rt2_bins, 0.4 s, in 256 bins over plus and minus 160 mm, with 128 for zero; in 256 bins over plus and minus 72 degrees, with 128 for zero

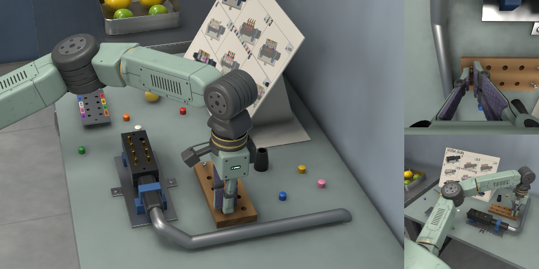R 794 -196 42, 0 0 -100, -2 100 0, 5. Camera 521 -1103 905, 19 78 -60, 97 -24 0

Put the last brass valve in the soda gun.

0 128 128 131 128 128 128 255
